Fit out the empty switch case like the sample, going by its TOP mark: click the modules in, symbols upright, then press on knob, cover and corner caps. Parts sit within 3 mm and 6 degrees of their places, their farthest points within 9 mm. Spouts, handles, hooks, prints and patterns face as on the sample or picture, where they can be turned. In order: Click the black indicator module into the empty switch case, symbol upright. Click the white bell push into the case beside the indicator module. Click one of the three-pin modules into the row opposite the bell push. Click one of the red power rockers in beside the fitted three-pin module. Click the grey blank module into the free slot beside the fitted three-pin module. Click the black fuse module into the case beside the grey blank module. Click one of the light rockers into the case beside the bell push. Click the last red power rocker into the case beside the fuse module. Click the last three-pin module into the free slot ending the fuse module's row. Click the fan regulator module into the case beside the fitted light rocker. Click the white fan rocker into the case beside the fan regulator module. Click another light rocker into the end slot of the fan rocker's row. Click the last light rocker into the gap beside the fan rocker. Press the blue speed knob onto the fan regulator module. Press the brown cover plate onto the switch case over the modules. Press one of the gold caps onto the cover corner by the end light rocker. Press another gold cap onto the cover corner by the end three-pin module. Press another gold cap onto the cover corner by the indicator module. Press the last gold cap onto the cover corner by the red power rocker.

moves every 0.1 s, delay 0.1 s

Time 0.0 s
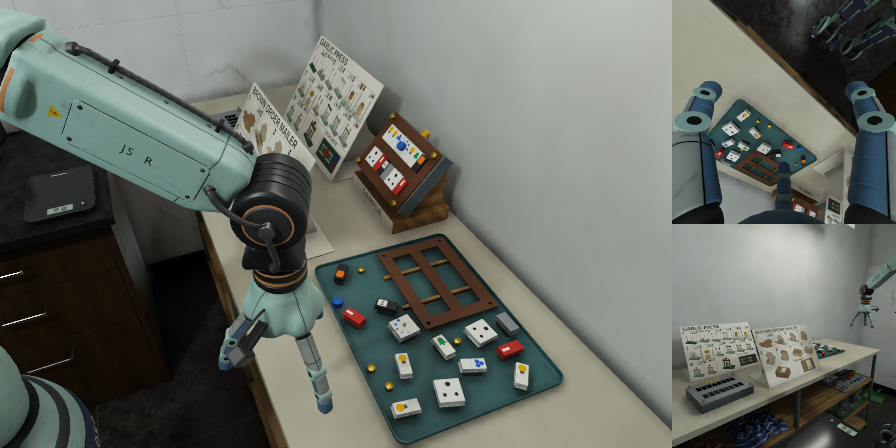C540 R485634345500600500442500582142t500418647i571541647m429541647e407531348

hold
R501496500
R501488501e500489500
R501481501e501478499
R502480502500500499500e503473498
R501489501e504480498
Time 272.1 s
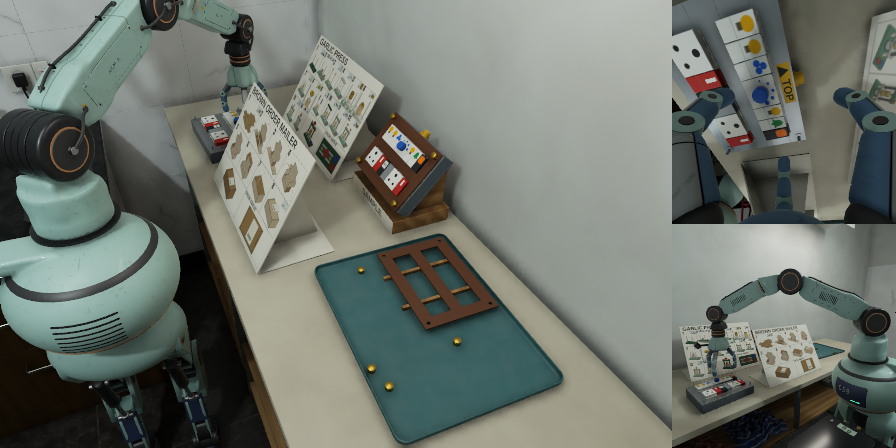C540 R435672595500600500595500470117t500433646i557533647m442534647e402573523

R553489464500495500500t500506500i489494500m510494500
R553491461500494500500t500506500i490494500m510494500
R552493459500494499500t500507500i490494500m510494500
R550495458499495499500t500508500i490494497m510494499
R545497460499496500500t500509500i490494493m510494494
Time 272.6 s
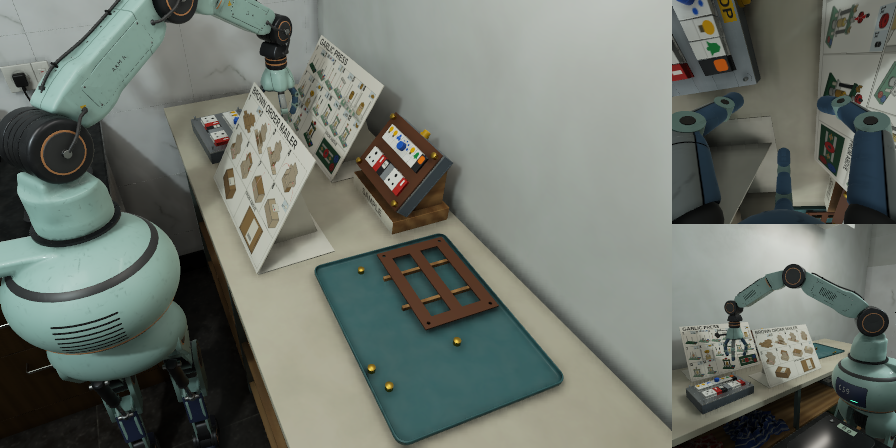C540 R464667574500600501598500480087t500443647i542524647m457525647e415566512

R538498465500497500500t500509500i490494490m511494491
R529499472t500508500i489494489m511494488
R519499482t500512494i496498494m505497493
R511500490t500512491i497498496m503498495
R504500496t500512488i498499498m502499497
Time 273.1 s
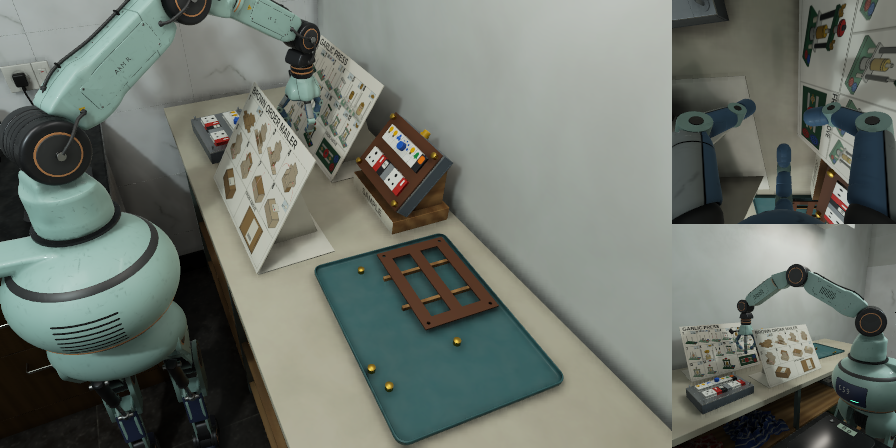C540 R480666559499600501599501484055t500459644i528516634m472516635e424564503

Rt500511493i497498498m503498498
Rt500513497i487492492m513493492
Rt500498501i499500500m501500500
Rt500497497 B496500500
Rt500498498i504502503m497502503 B485499500
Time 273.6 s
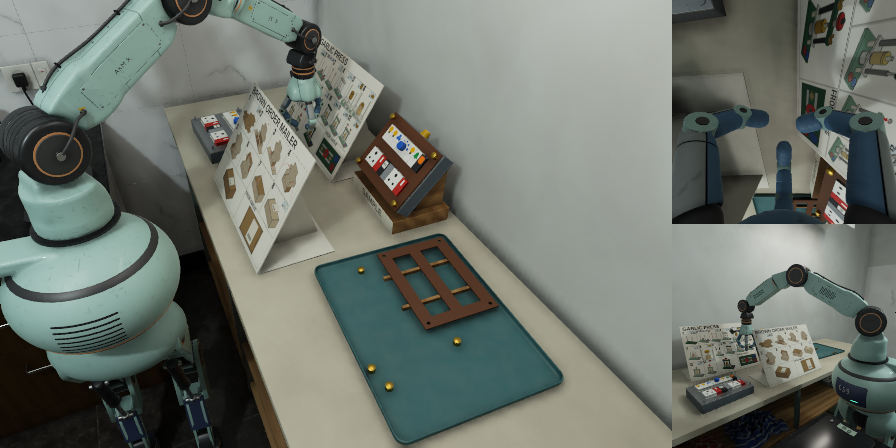C540 R480666558500600500599500483036t500471636i521512630m479512630e425564503

Rt500501497i503502501m497502501 B470498500
B456496501
B447496501
B444496501
B448496501
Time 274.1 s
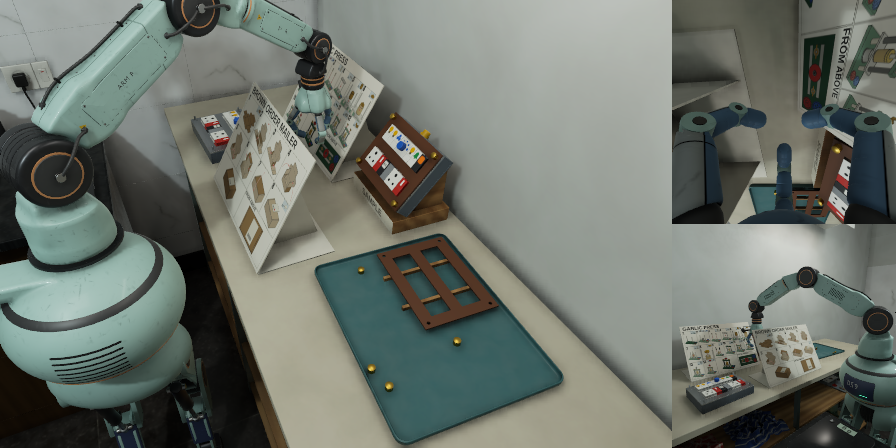C540 R488666539500600500599500484043t500470632i525515632m474515632e431564487

B455496501
B468497500
B483499500
hold
hold
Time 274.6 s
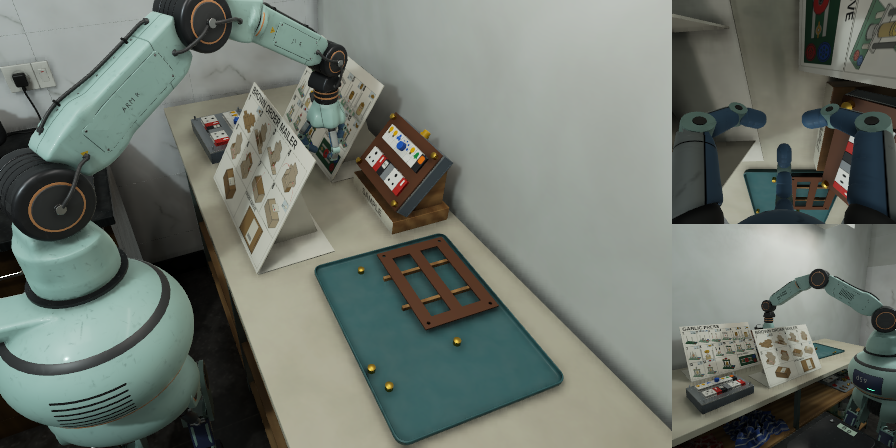C540 R495666522499600501599501484043t500470632i526515632m474515632e439564467

hold
hold
hold
hold
hold
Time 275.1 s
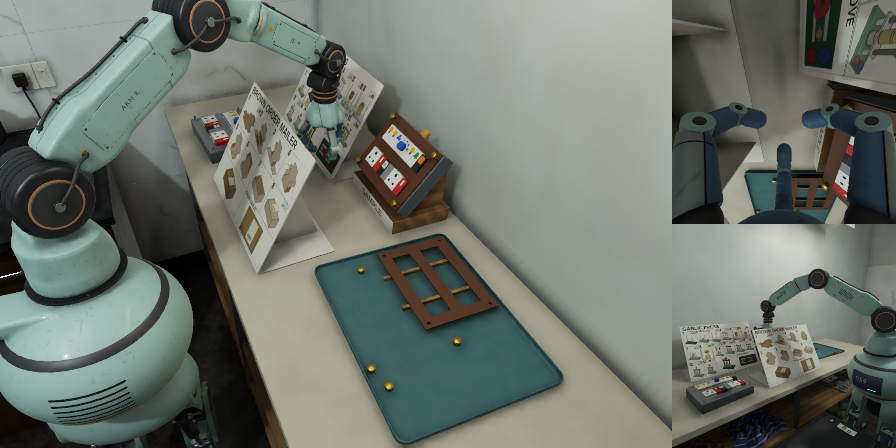C540 R494666523500600500599500484043t500470632i526515632m474515632e439564468

hold
hold
R501500499
R503499493500499500500
R507498484
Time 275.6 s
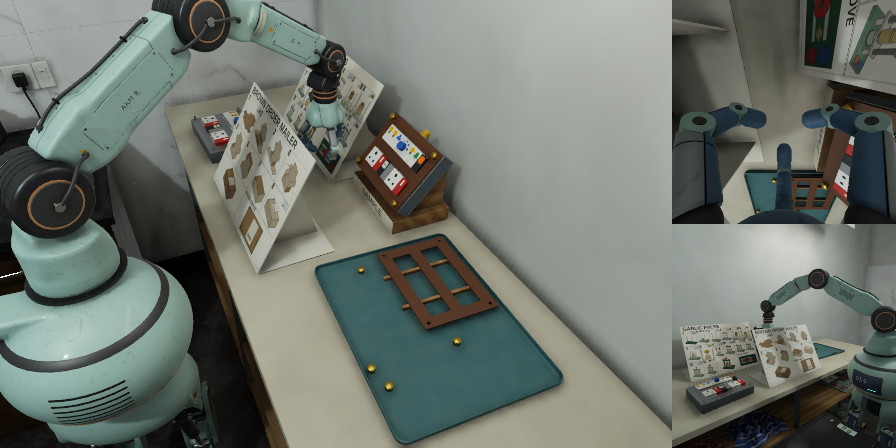C540 R495666523500600500599500484043t500470632i526515632m474515632e439564468

R513498470500497500500
R519497457500495500500
R525497448500493500500
R528498443500492500500
R529499443500490500500
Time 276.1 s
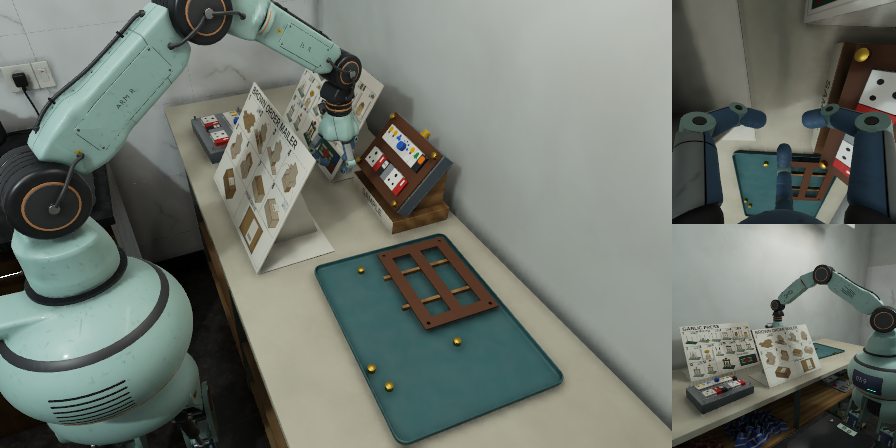C540 R504665502500600501600500493043t500470632i526515632m474515632e443557458

R530500444499489500500
R531502444499489500500
R533505444499489499500
R535507446499489499500
R536510448500489500500
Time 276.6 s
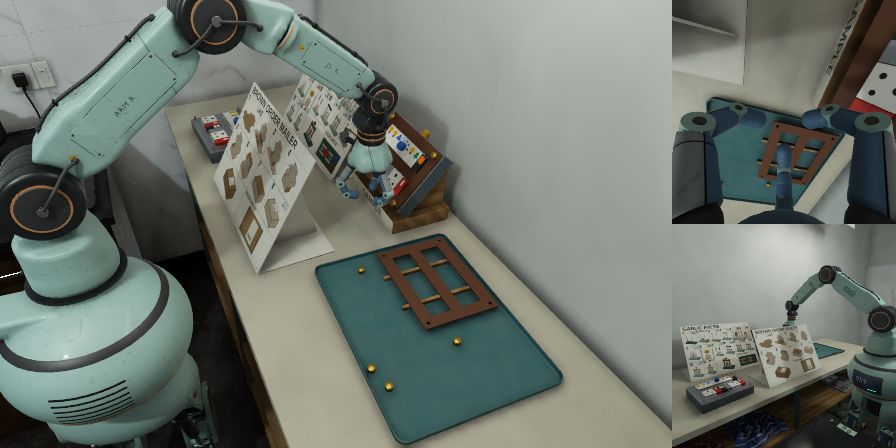C540 R521666471500600500599500513043t500470632i526515632m474515632e451555444

R538514450500490500500
R540518453499491499500
R542523458499492499500
R543527464500492499500
R540529472500494500500
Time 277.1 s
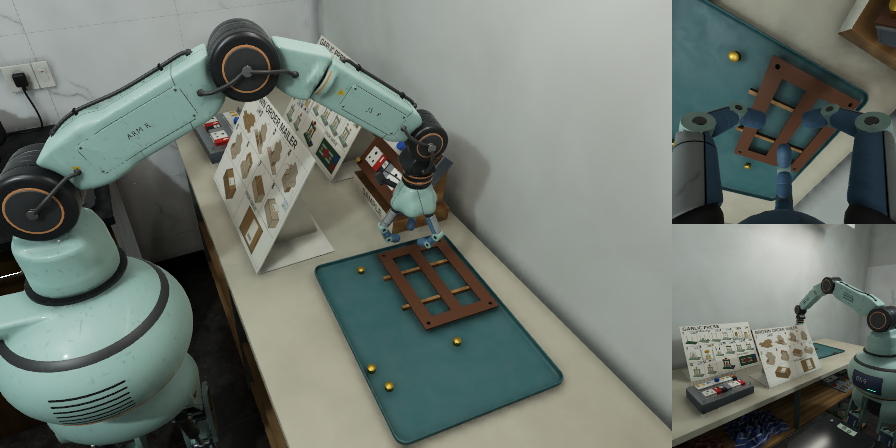C540 R542675445499600500595500531043t500470632i526515632m474515632e465568431

R534527481
R524521490
R515515496
R507507500
R502502500500500499500
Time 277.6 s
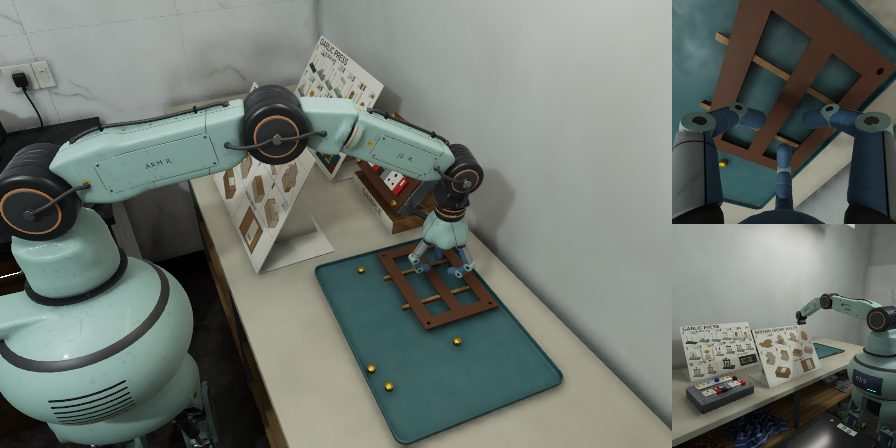C540 R556687437499600500594501534043t500470632i526515632m474515632e475592424

hold
hold
R500500501
hold
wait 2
R500504500
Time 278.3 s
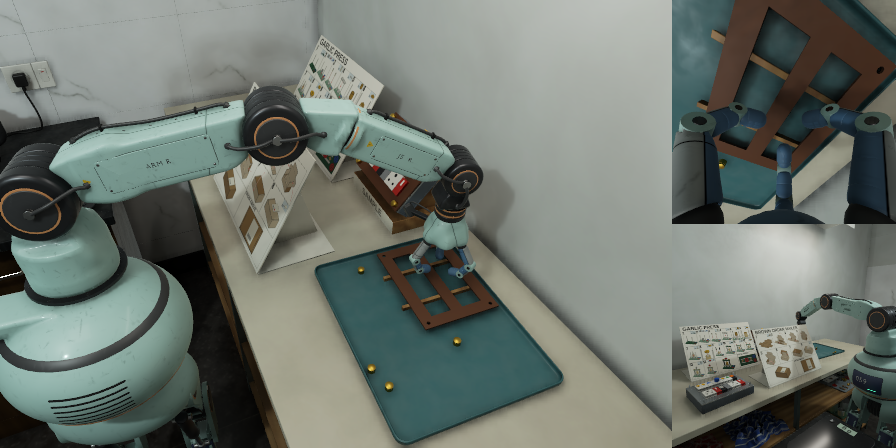C540 R556687437500600500594500534043t500470632i526515632m474515632e476592424

R500508500
R500512501500499499500
R500515501
R499515501
R500514501
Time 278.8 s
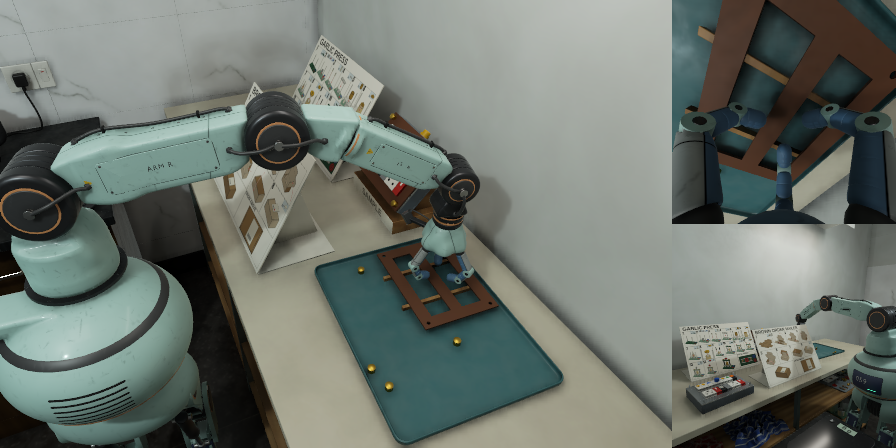C540 R556692438501600500594499535043t500470632i526515632m474515632e476595425

R500510500
R500506500
R500502500
hold
Rt500507500i495497500m505497500
Rt500513500i490494500m510494500
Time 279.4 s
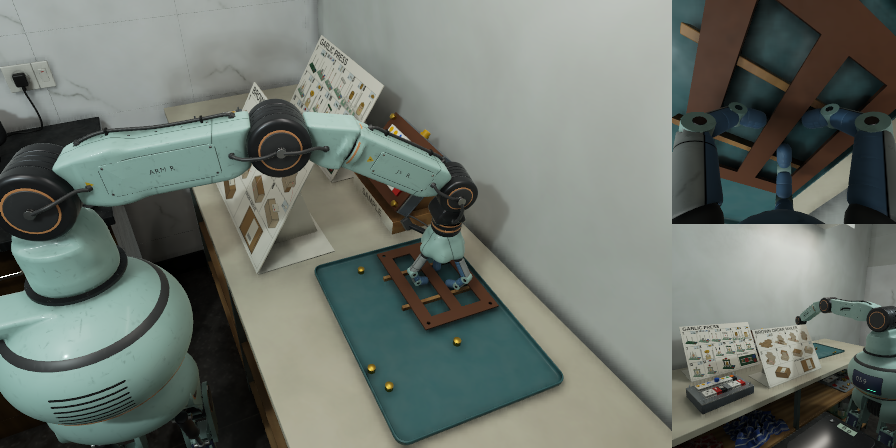C540 R556696438501600500594499535043t500470632i526515632m474515632e476598425

Ri490494500m510494500
Rt500497500i490493500m499500500
Rt500499497i499497497m501497497
Rt500501497i499496496m502496496
R500501500t500504498i502499497m503497498
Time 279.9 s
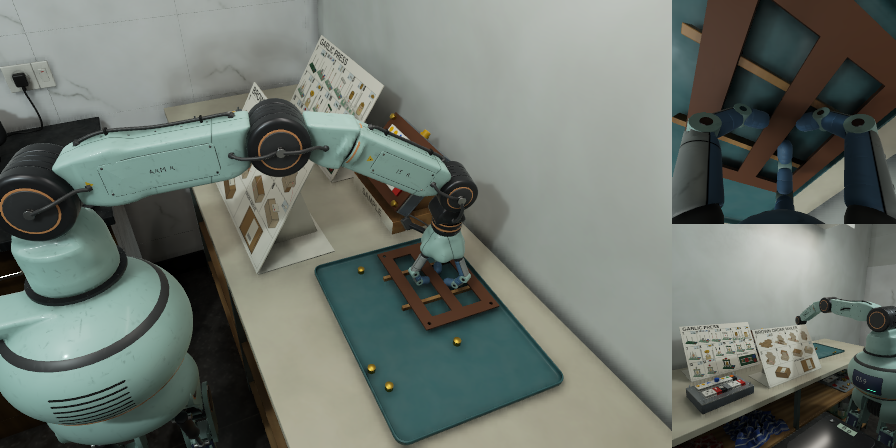C540 R556696438501600500594499535033t500473633i518512634m479513633e476598425

Rt500506499i499497499
Rt500505499m502498500
hold
hold
R500495500
R500489500i498496498m501496499
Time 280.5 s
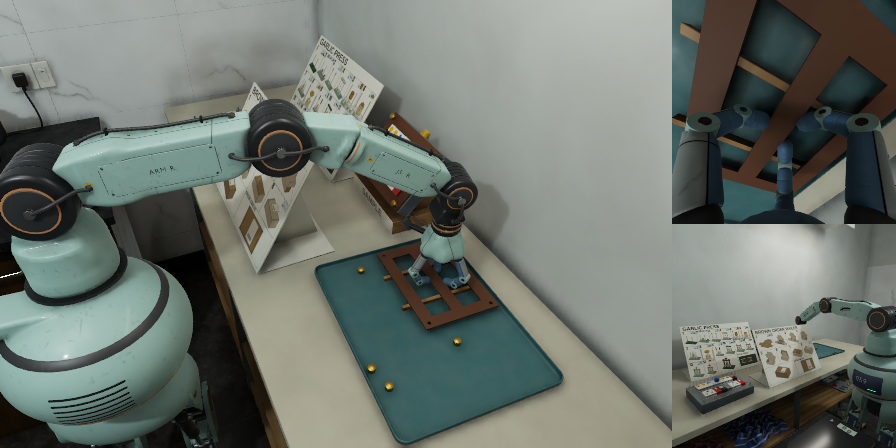C540 R556696438501600500594499535032t500474633i519512633m481513632e476598425

R499482500
R498475499
R498471499
R498473499i497497498m503497498
R499483500
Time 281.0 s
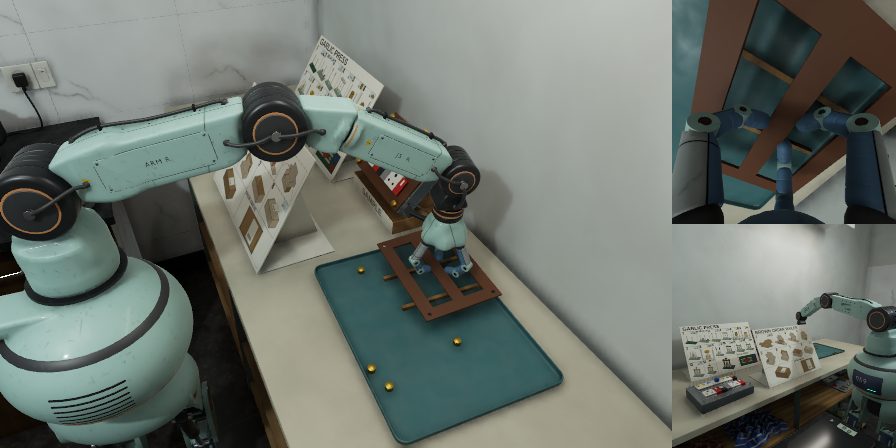C540 R555686437501600500594499535032t500474633i519512632m480512632e475589425

R500493500
hold
hold
hold
R499492498
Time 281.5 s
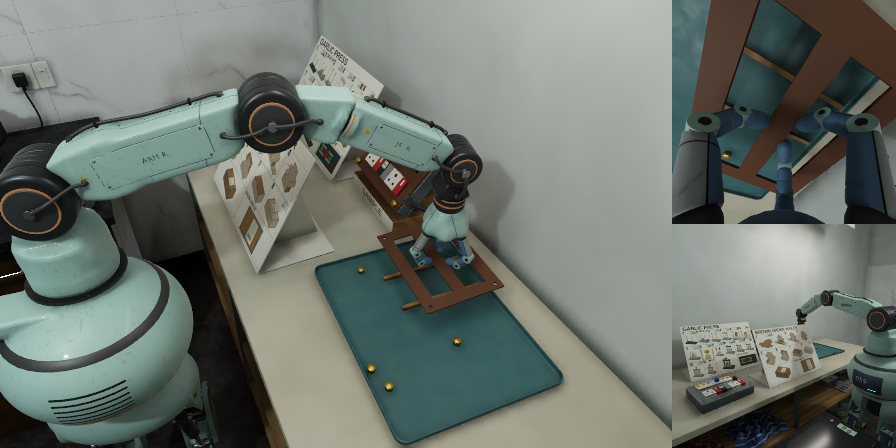C540 R555681437501600500594499535031t500474633i519512632m481512632e474587425

R499483496
R497470495
R494459496499499501500
R489449501
R485444507
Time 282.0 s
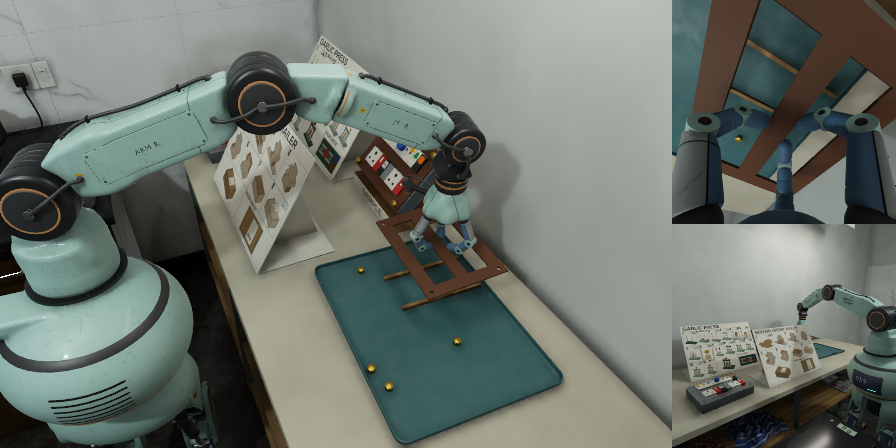C540 R553667436500600500593500536031t500474633i519512632m481512632e472578424

R480444515499499500500
R476448523499499501500
R473455530499499501500
R471460535499499501500
R469465540
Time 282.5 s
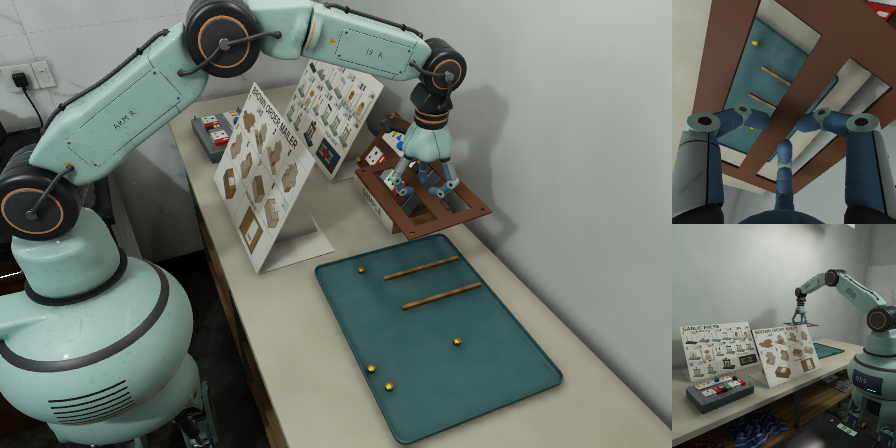C540 R541639447500600498593500537031t500474633i519512632m481512632e460558428

R468470544500499502500
R468475546500498502500
R468479548
R467482549499499501500
R467485550499499501500
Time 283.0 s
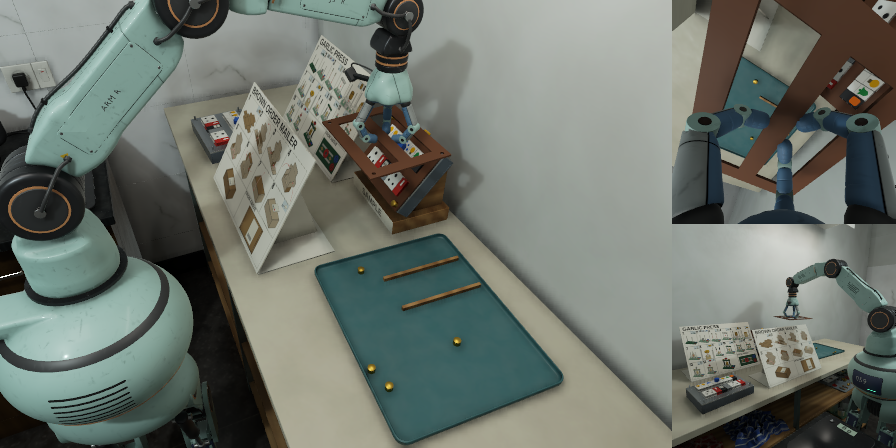C540 R524625472499600497592502539031t500474633i519512632m481512632e447547438

R468488551500499501500
R468490550500499501500
R468492550
R470494549500499501500
R473496545
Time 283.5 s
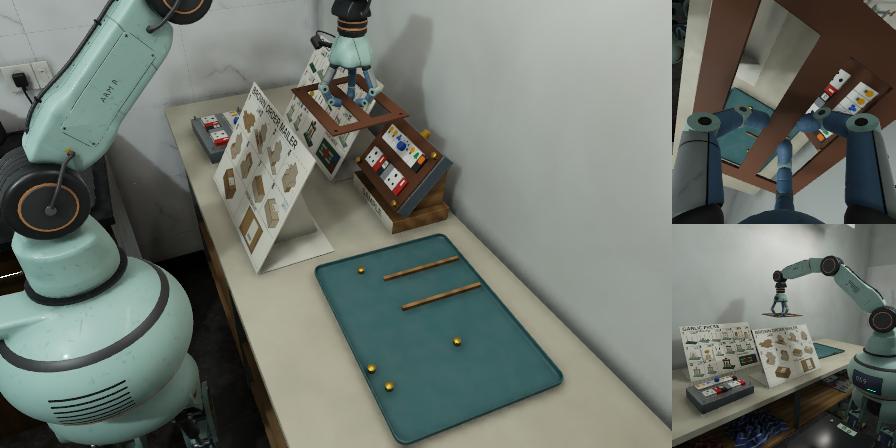C540 R507619500498600496591503541031t500474633i519512632m481512632e438546450

R478498537
R485499525
R490498516
R495499507
R499500502
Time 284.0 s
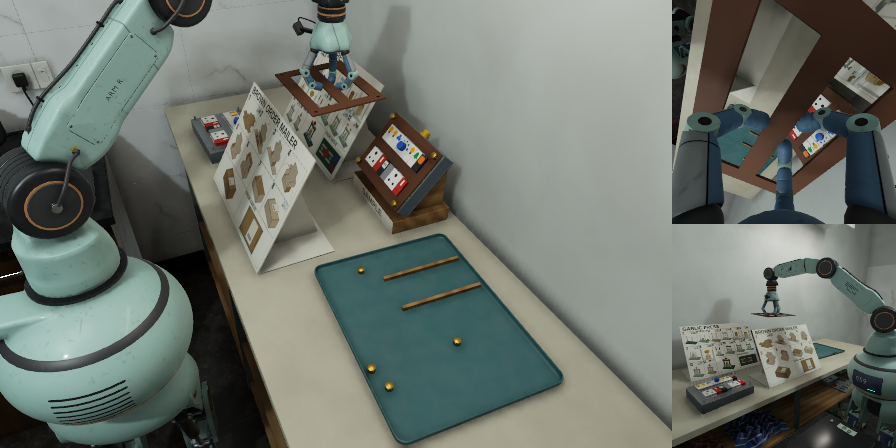C540 R498618515497600496591504541031t500474633i519512632m481512632e435550458

hold
hold
B501500500
B509501500
B523503500
B538505500
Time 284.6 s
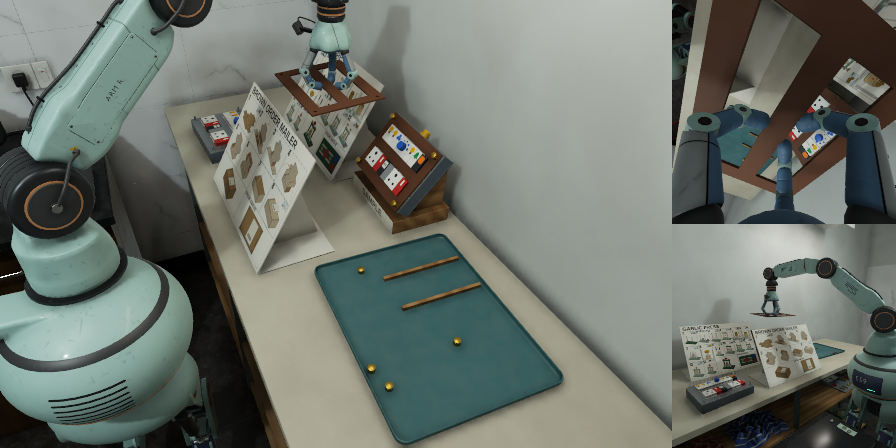C540 R498618516497600497591504541031t500474633i519512632m481512632e435551460

B549506500
B554506500
B553506500
B547505500
B536504500
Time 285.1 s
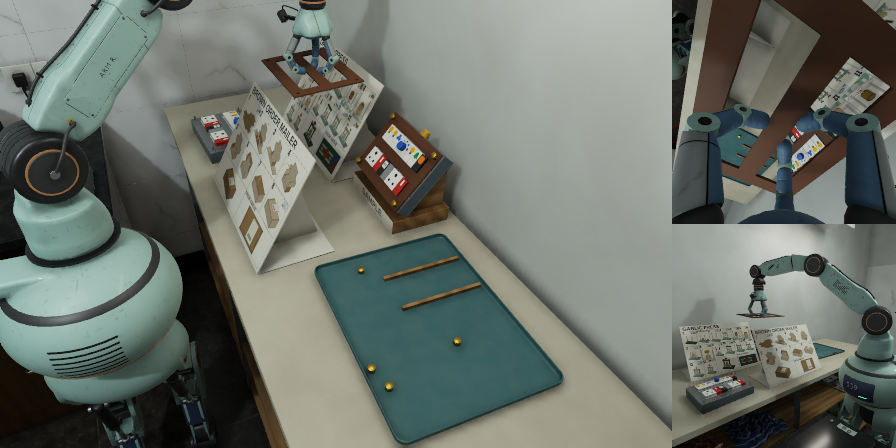C540 R487618540497600496591504541031t500474633i519512632m481512632e424550483

B520502500
hold
hold
hold
hold
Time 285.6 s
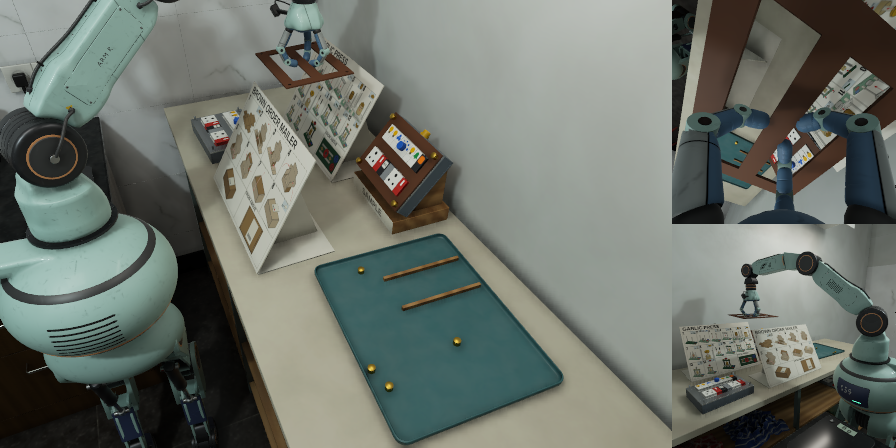C540 R483618549497600496591504541031t500474633i519512632m481512632e420551492

hold
hold
hold
hold
hold
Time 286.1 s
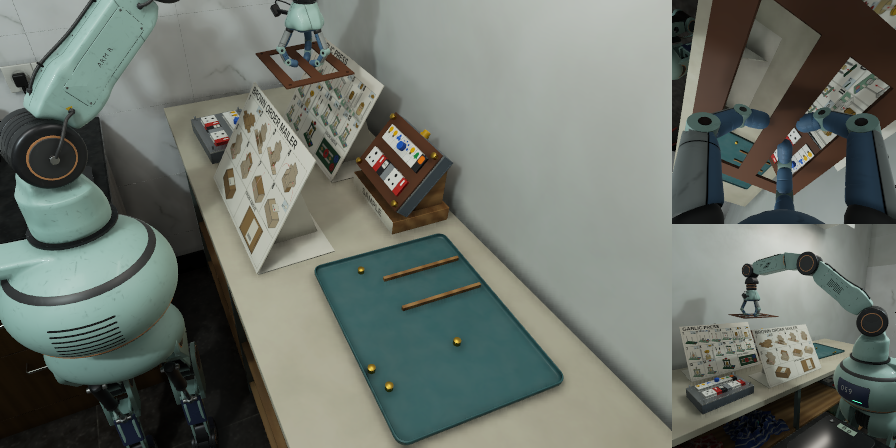C540 R483618549497600496591504541031t500474633i519512632m481512632e420550492

hold
R494498506
R487495513
R476492523
R468490532
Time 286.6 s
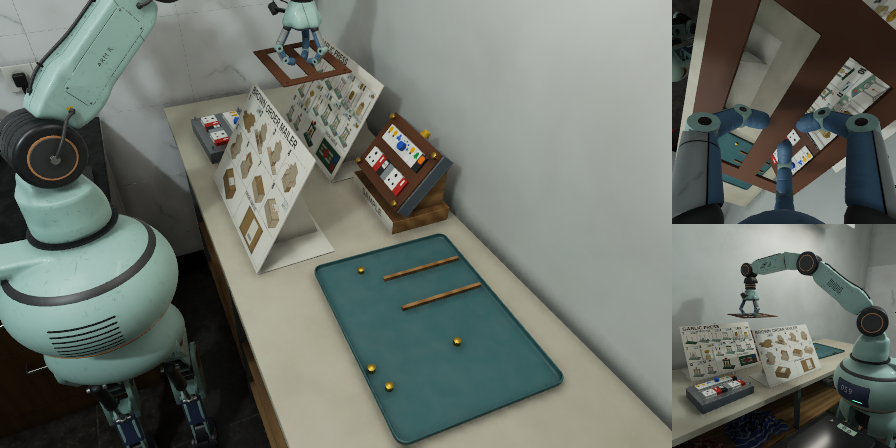C540 R480617551497600496591504541031t500474633i519512632m481512632e419551493

R460490540500499500500
R455493544
R453497545
R453502544500500501500
R452509542499499501500
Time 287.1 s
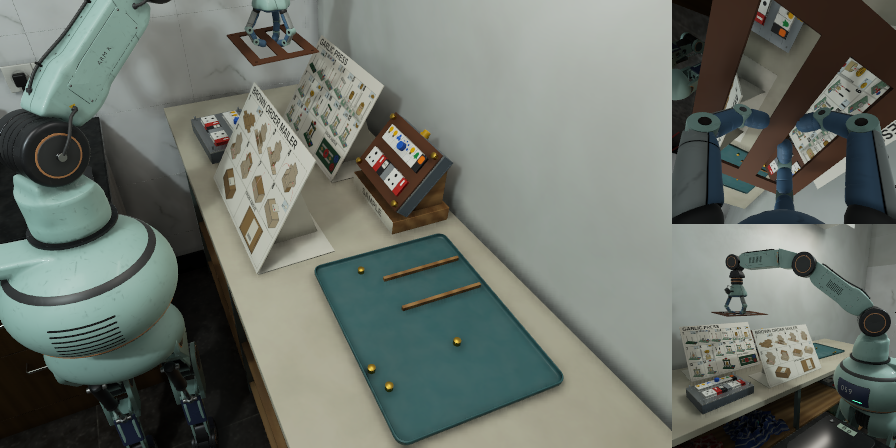C540 R459613573498600496591504542031t500474633i519512632m481512632e410555503

R453517541
R455527537
R457536532500499501500
R462544524
R468551518
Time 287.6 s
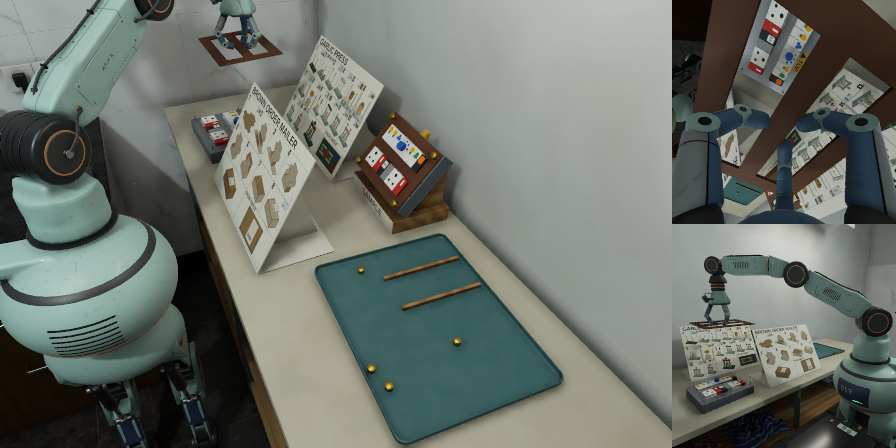C540 R433625594497600494590505543031t500474633i519512632m481512632e401567517

R474556511
R479561506
R484562502500499501500
R487562498
R491556496
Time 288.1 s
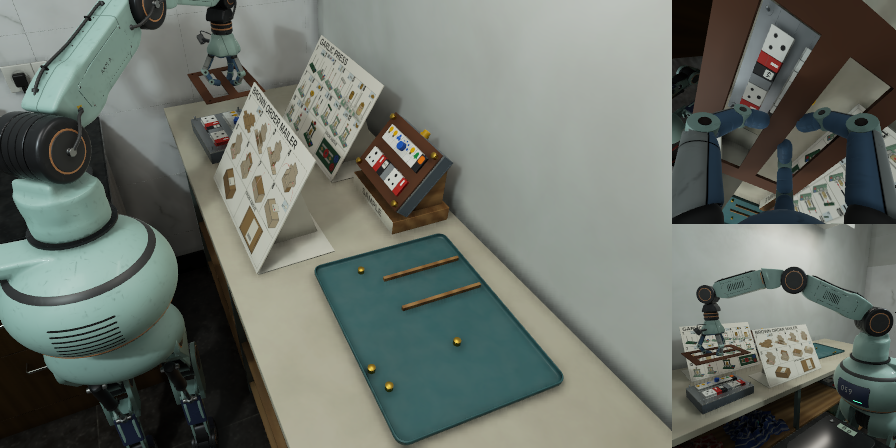C540 R420656599496600494590506544031t500474633i518512632m481512632e395574522

R494546494
R497532495
R498521496
R499510498
hold
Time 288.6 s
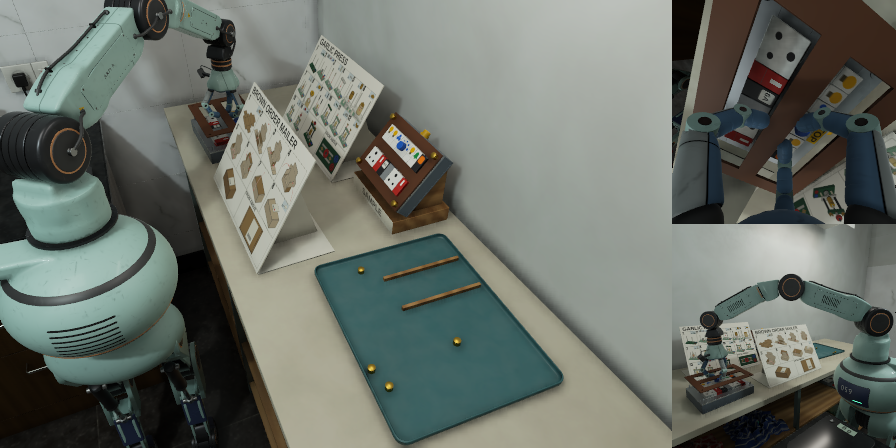C540 R416678597496600494589507544031t500474633i518512632m481512632e394580525

hold
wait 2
R501501500
R501503500
R501505501499500500500
R501506501498500500500
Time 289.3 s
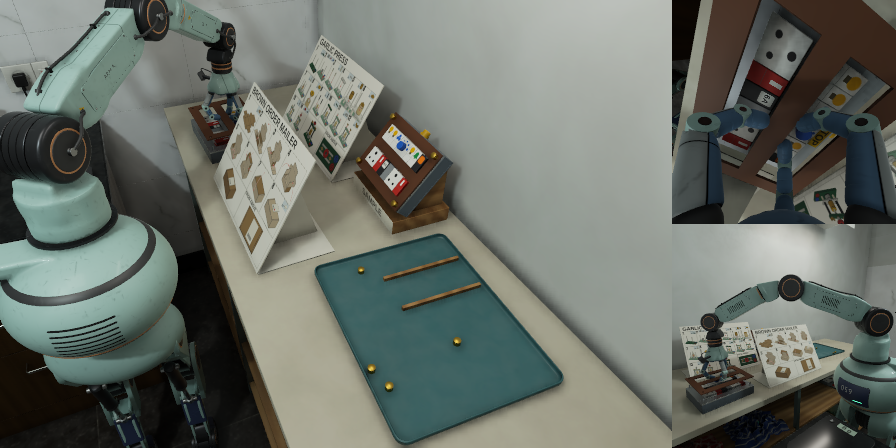C540 R416680597496600494589506544031t500474633i518512632m481512632e395580525

R500507500498500500500
R500507500
R500506500499500500500
R501505500
hold
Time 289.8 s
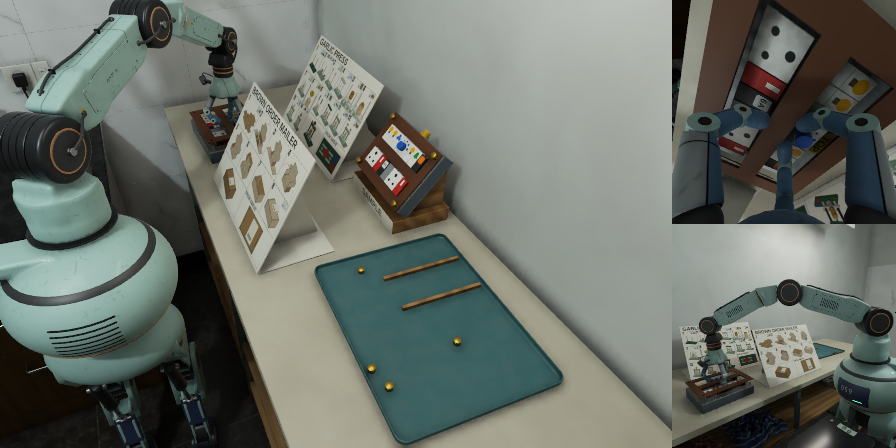C540 R417683597496600491589508544031t500474633i518512632m481512632e395585527

R500500500
hold
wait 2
R500501500
R499502499
R499502499
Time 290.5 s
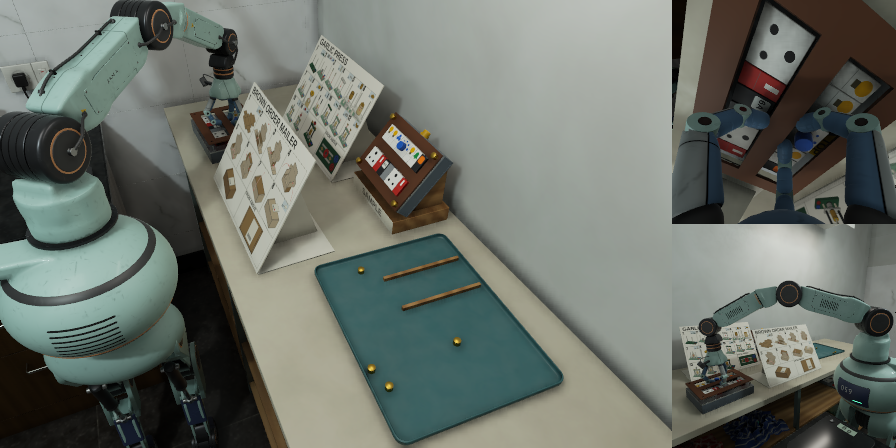C540 R417685597496600491589508544031t500474633i518512632m481512632e395586527

hold
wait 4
R500500501t500503498i498498499m502498499
Rt500501500i499499500m501499500
R500500500t500499500i501500500m499501500
Rt500497500i503502500m497502500
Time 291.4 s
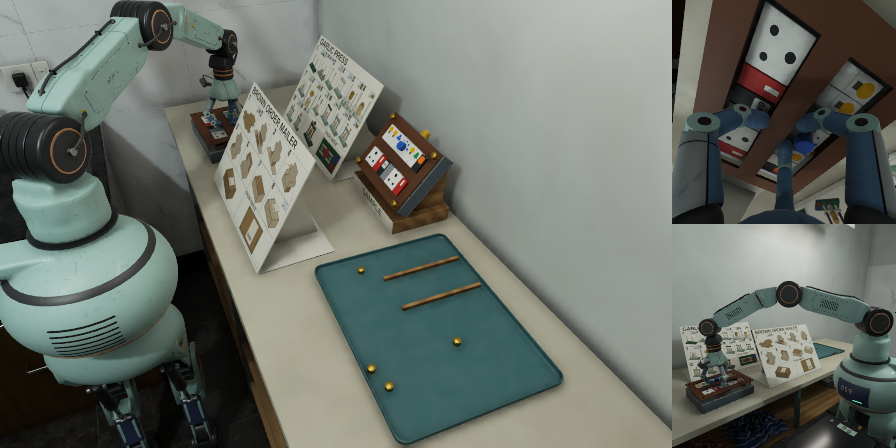C540 R417685597496600491589508544032t500474634i518512632m481512632e395586527

Rt500495500i505503500m495502500
Rt500495499i508504500m493503500
Rt500497499i506502500
hold
hold
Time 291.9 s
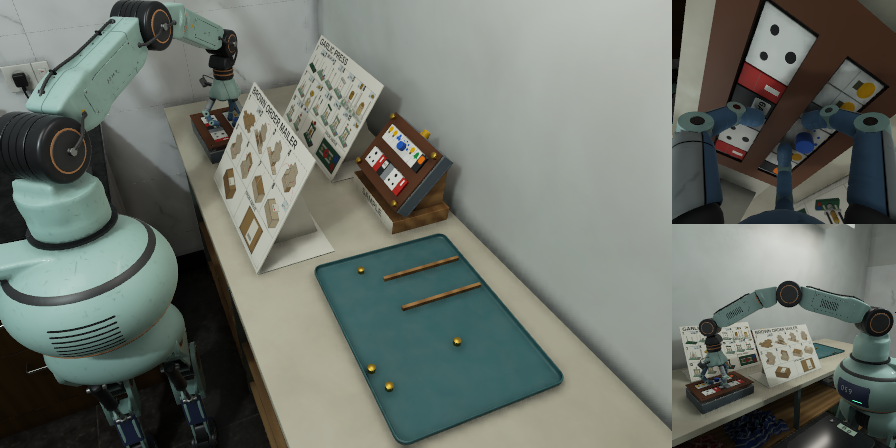C540 R417685597496600491589508544045t500468633i525516632m475515632e395586527

Ri502500501
Rt500501500
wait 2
R500502500505500498500i502500501
R499503499509500496500
R499501498507500497500i503501501
hold
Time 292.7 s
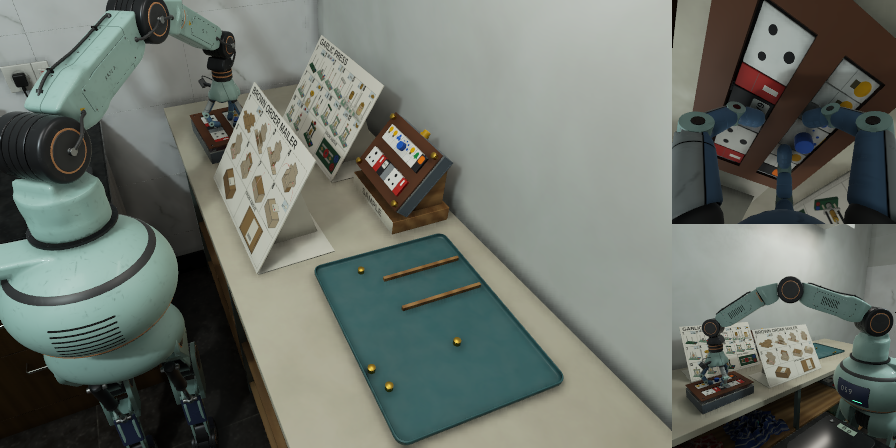C540 R417685597499600498590502544046t500469633i527515632m473516632e394580525

Ri501501501
Ri499500500
Rt500511500i489495500m510494500
hold
Rt500511500i489494500m510494500
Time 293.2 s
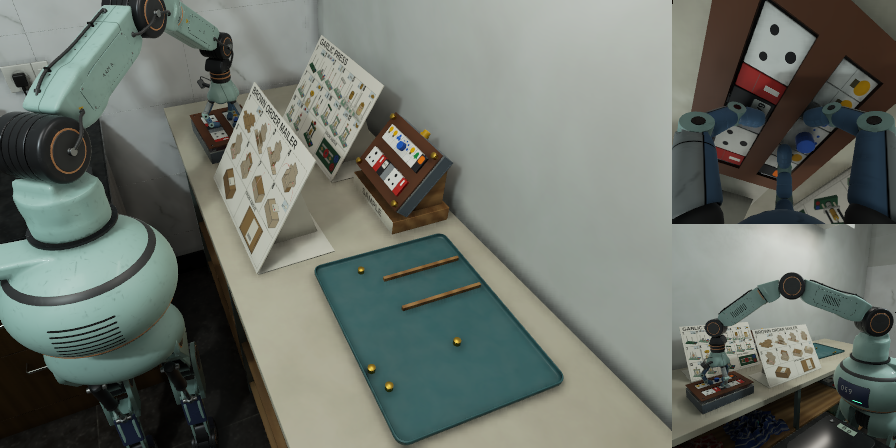C540 R417685597500600500590500544043t500471633i526515633m475515632e394578525

Rt500500499i495496499m500499499
Rt500502497i499497497m501497497
Rt500503496i499496496m502496496
Ri499497497m502497498
Rt500505498i498496498m503496499
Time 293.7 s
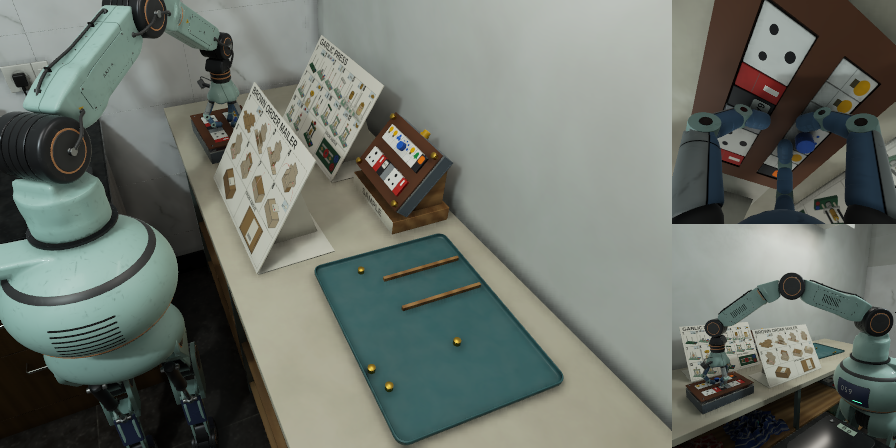C540 R417685597499600500590500544031t500475633i519513632m481512632e394578525

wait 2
Rt500502499i499498499m501498499
Rt500500499i500500499m499500500
Rt500498500i502501500m497501500
Rt500495500i504502500m495502500
Rt500493500i507504501m493504500
Rt500495500i507503501m494503500
hold
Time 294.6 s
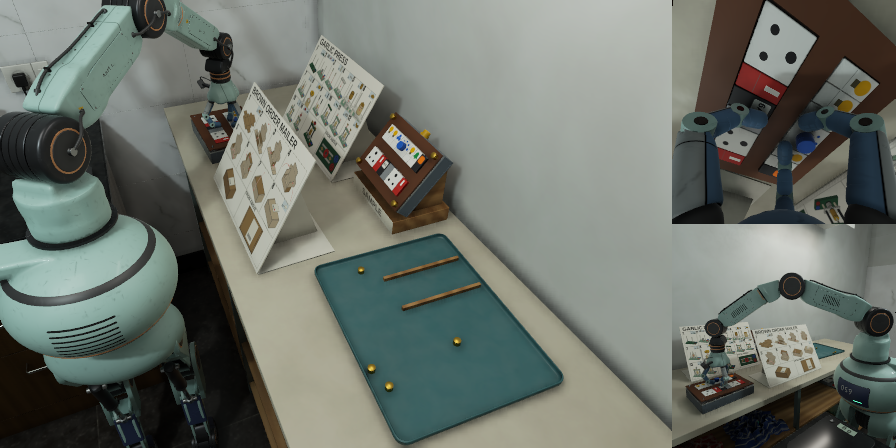C540 R417685597499600500590500544039t500471633i522514632m478514632e394578525

Ri503500500
Rm498500500
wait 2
R500499500
R500496500t500499502i503502504m497501504
R500492500t500498503
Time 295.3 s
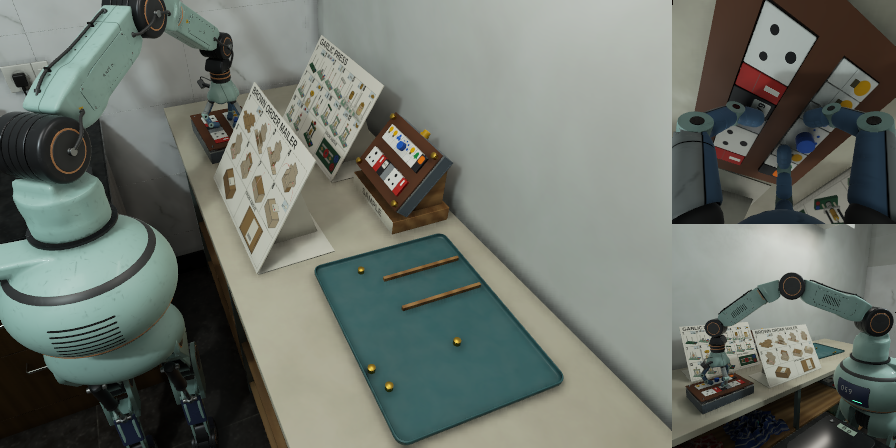C540 R417685597499600500590500544047t500468633i527516632m473516632e394578525

R499489499t500497504i505503507m495503507
R497489498t500494507i505503507m495503507
R494491496t500495505i504502505
R490496494t500490509i507504507m493504507
R487498493t500496504i502501503m498501503
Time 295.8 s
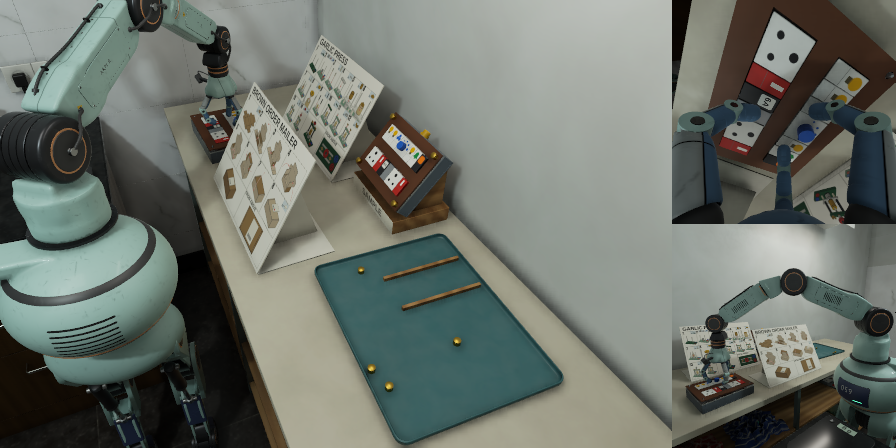C540 R415680596500600500590500544062t500462640i534520641m466520641e393574523

R488500492t500492505i506503504m494504504
R492501494t500495502
R496501497
R498502499i502501500
R499505500
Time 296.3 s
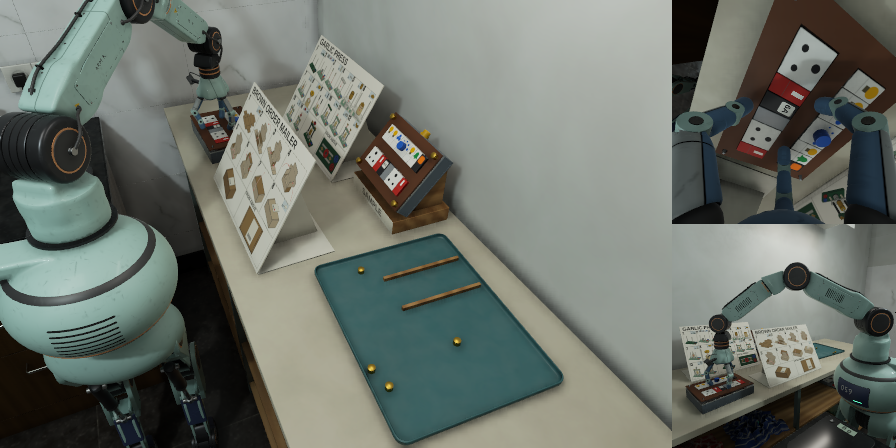C540 R410680593500600500590500544079t500452647i541524647m459524647e390570522

R500507500
R500508500
R500508500
R500512500
R500515500
